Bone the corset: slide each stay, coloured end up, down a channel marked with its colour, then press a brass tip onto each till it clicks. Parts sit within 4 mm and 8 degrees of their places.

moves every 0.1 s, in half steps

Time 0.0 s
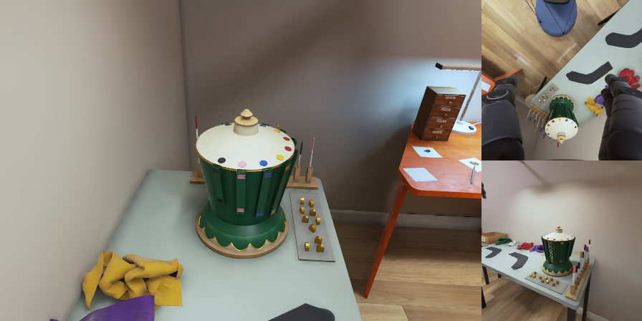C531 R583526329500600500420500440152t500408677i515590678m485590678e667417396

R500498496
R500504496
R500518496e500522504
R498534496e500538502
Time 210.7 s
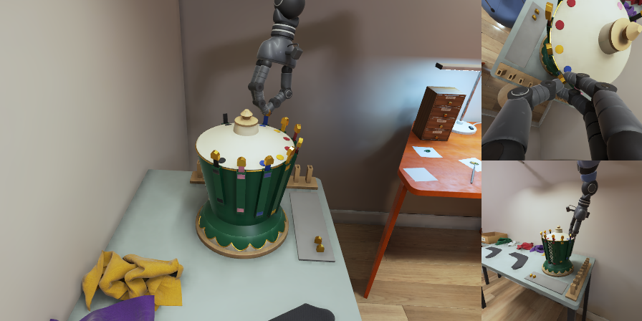C531 R519582453483593468411471464000t500493674i515512677m485500674e642484497

R500508496
R500506496
hold
Ri500466479
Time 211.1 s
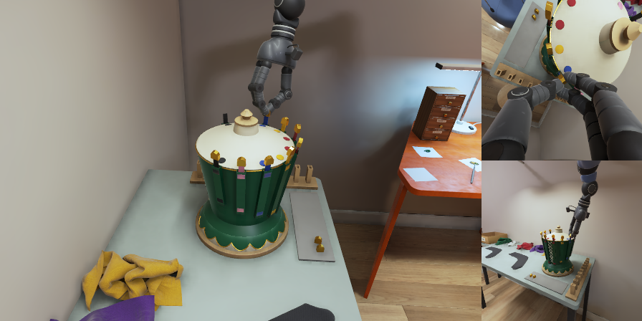C531 R519582453483593468411471464000t500493674i515511677m485500674e641485497

hold
R500504496502498500500
R500508494506500498500e488492493
R500510492510500498500
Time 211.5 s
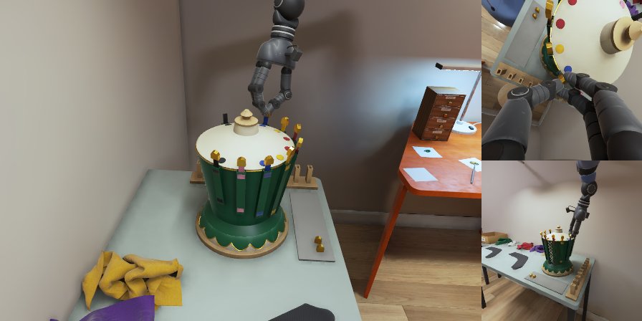C531 R519583453483593469411472463000t500492674i515511677m485500674e641484496

R500512490
R500516492
hold
hold
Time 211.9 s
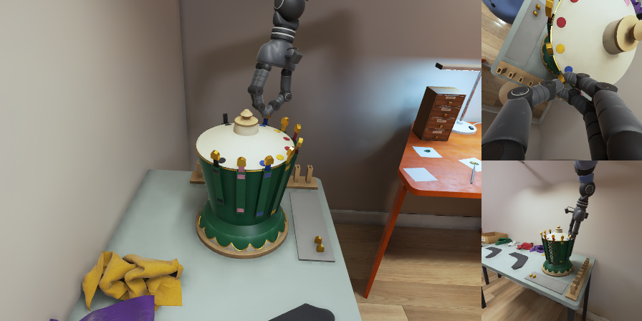C531 R519584452483594471411473463000t500493674i515511677m485500674e640483496

hold
R500508494
R500508494504498498500t500521489i500473486m500486492
R498502494508486500500t500507497i500490496m500495498
R498498494512474503500t500499500i500501500m500501500
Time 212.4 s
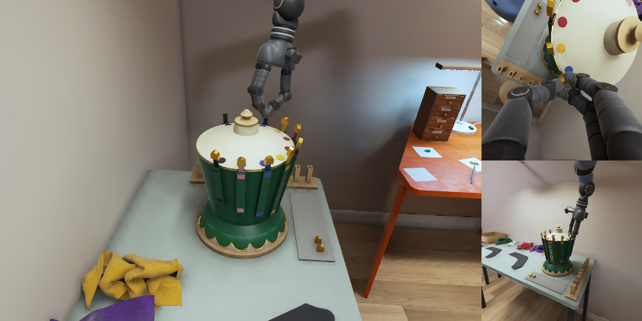C531 R519584452484595473413474459000t500492674i515512677m485501674e638482495

R498496494510476502500t500498500i500502500m500502500
R500494496506484500500t500497500i500502500m500503500
R502480500502492500500t500497500i500502500m500503500
R504464502i500502500m500503500
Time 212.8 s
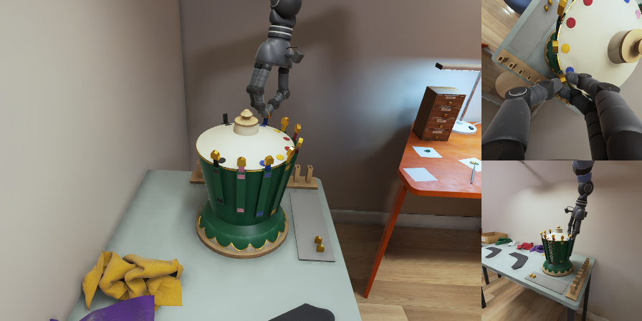C531 R518583452487596475419475447000t500489675i515515677m485503674e637479493

R514448501e516474497
R524442495t500498500m500507501e524470497
R547454482502502498500t500496501i500500501m500509502e538478504
R570478469502504496500t500496502m500509503e547492512
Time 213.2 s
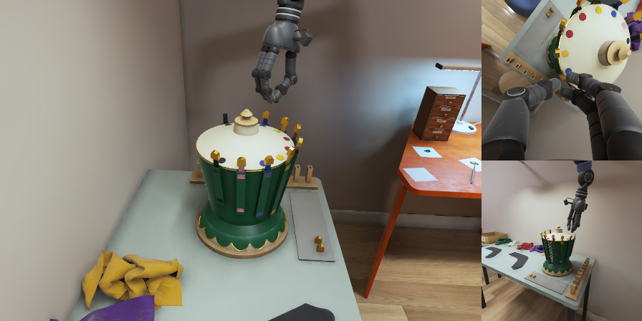C531 R522573452486596475419475447003t500487675i515517677m485508675e643473493

R588502454504506494500t500496502m500506503e553500517
R599522445506506492500m500504502e549504516
R601540437508508492500e539510514
R593550434508510490500i500501500e523516513
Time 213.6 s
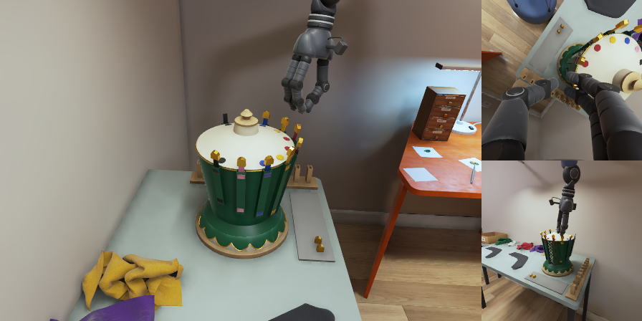C531 R543576442489597481416480450011t500482677i515516678m485516678e653473496

R581564430508510490500m500501500e500522508
R568578427508510490500e478526505
R550590426510510492500e454532500
R534596426510510492500e430538495
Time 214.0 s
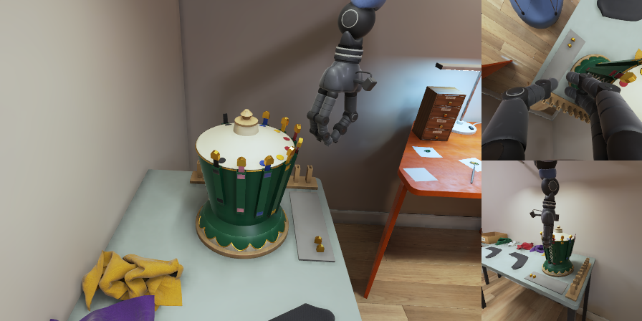C531 R558592428493599488411489456012t500482677i515517678m485517678e649477497

R516602427508510492500e407544483
R499604428508510492500e393548477
R483604433510510492500e379556466
R471602437510508494500e380560460
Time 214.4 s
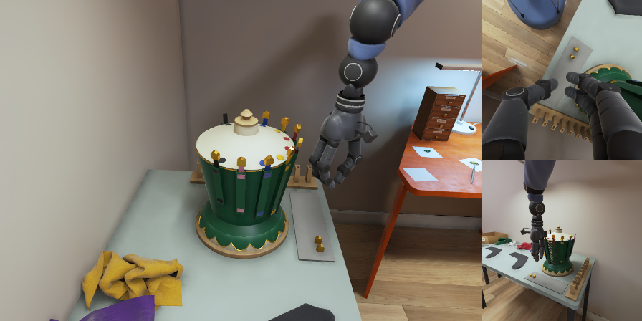C531 R559614414498600496408497462012t500482677i515517678m485517678e626486491

R469596444506506496500e400560463
R474588455504506498500
R483574471
R491560484
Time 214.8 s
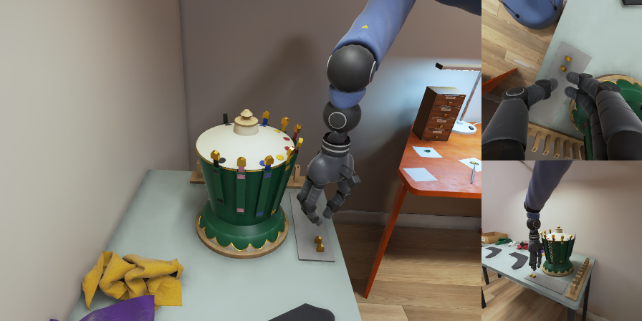C531 R553634405501600500406501466012t500482677i515517678m485517678e607499484

R496540492
R498526496
R500512496
R500502496502500500500
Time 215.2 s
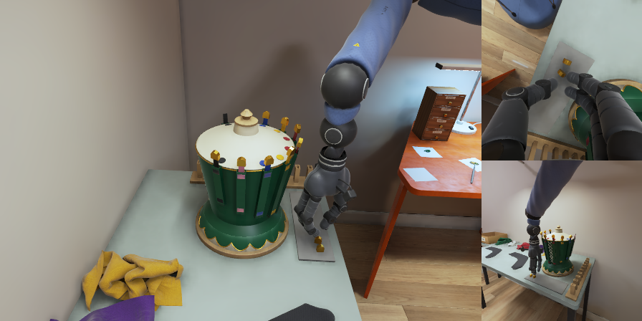C531 R553640404500600499406500466012t500482677i515517678m485517678e605505483

hold
hold
hold
hold
hold
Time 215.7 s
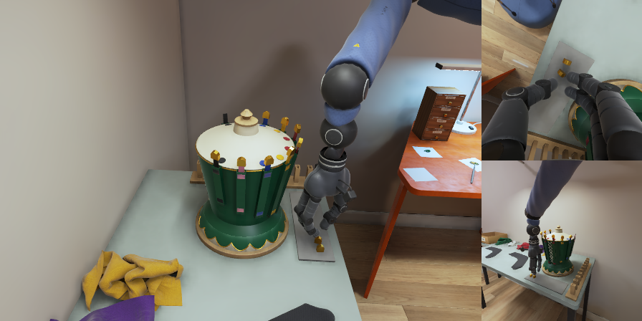C531 R553640404500600500406500466012t500482677i515517678m485517678e605504483

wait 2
R500510496500496500500
R500524496500494500500e496516500
R502532496e496522502
R500528498e496522500
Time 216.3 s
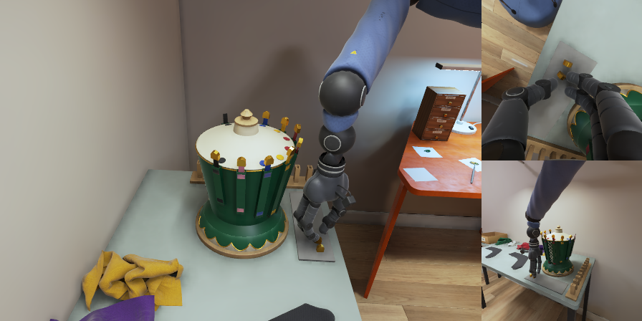C531 R553645404501600500407500463012t500482677i515517678m485517678e603507482

R500522498
R500514498
R500504498
hold
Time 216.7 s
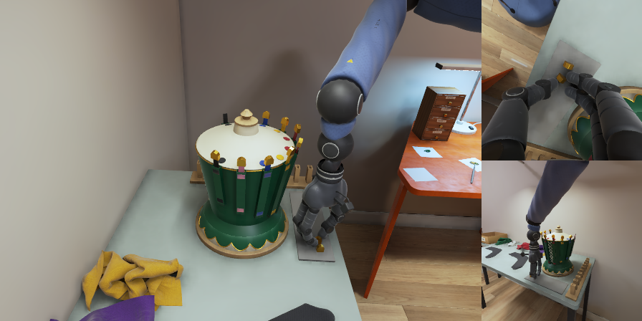C531 R553648404500600500407500463012t500482677i515517678m485517678e603509482

hold
Rt500505500i500494500m500495500
hold
Rt500505500i500494500
Rt500505500i500494500m500495500
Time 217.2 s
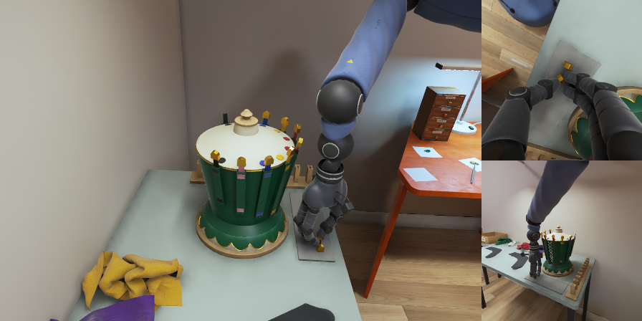C531 R553648404500600500407500463003t500486677i515513679m485512678e603510482

Rt500501500i500499499m500495500
Rm500495500
Rt500508496i500492497m500496498
Rt500523489i500480492m500486493
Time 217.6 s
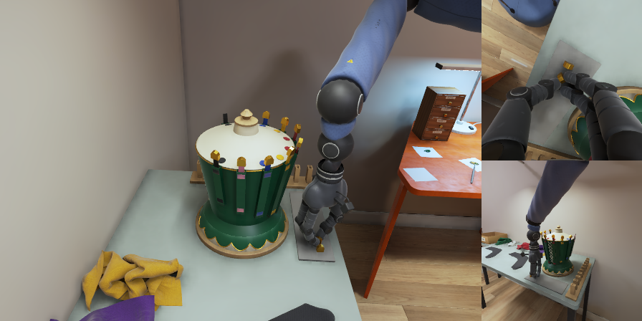C531 R553648404500600500407500463000t500488677i515512678m485507678e603509482

Rt500534479i500470485m500477486
Rt500534478i500467482m500478487
Ri500465481m500480488
Rt500531480
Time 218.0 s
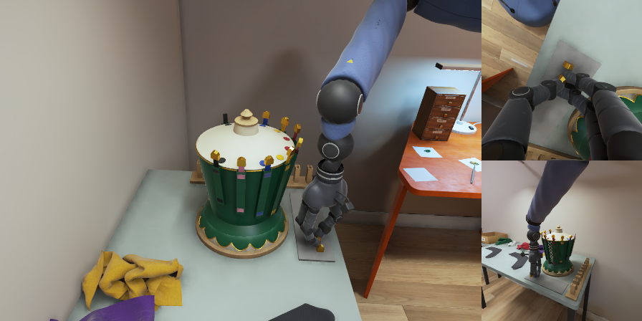C531 R553648404500600500407500463000t500493674i515512679m485501674e603509482

hold
hold
R502480498
R502458500
R506428510500498502500e531450514
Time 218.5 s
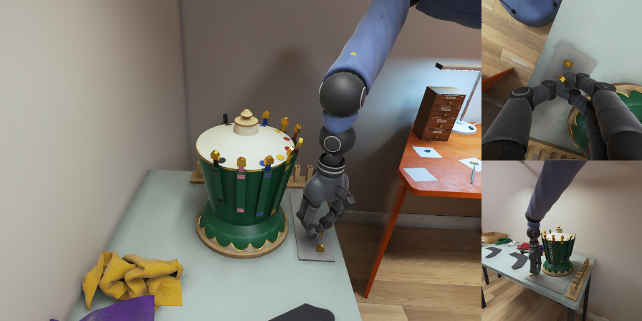C531 R553644404500600500407500463000t500493674i515512679m485501674e604507483

R513408525498496500500e553436525
R522398551494494500500e590430542
R529402573492492500500
R524402589488488499500
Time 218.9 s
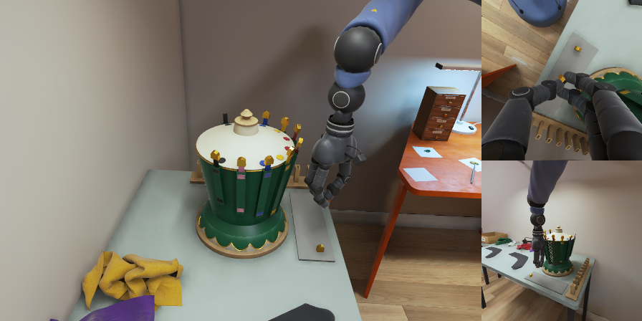C531 R557622416499600496409498458000t500493674i515512679m485501674e621493490

R511400595486484499500t500530481i500464480
R496402592486484501500e613456531
R482402589486484501500e589458518
R468402585486484501500e566464509
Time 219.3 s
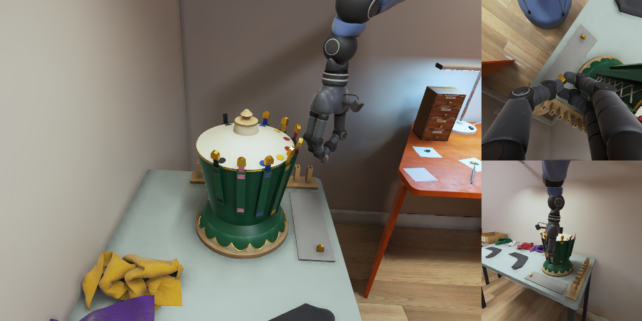C531 R556602436499599484415491448000t500493674i515512679m485501674e645483498

R456404582486484501500e542470502
R440408575486486503500e512470493
R423414566488486503500
R405424554488486503500
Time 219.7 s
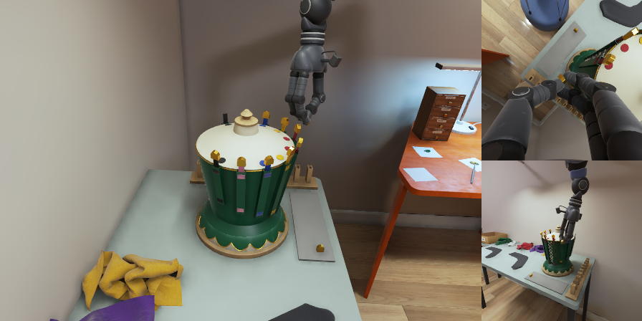C531 R545586450499597475420484442000t500493674i515512679m485501674e649476496

R392432545488484505500e429480469
R384442534488484505500e412482460
R383450528488486505500e400486453
R387466523490490506500e396496451
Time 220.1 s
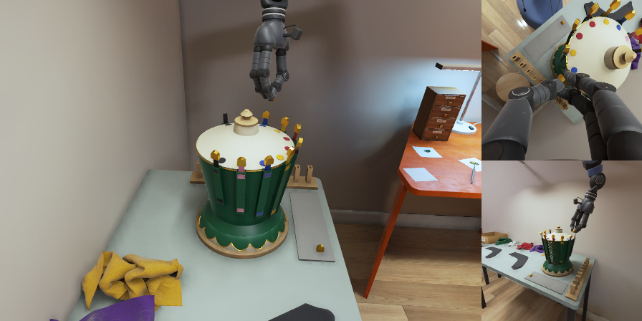C531 R518572459500593464428475435000t500493674i515512679m485501674e631472488

R397480517494494504500e400502449
R420500508498496504500t500530482i500463479
R440518501
R470528499
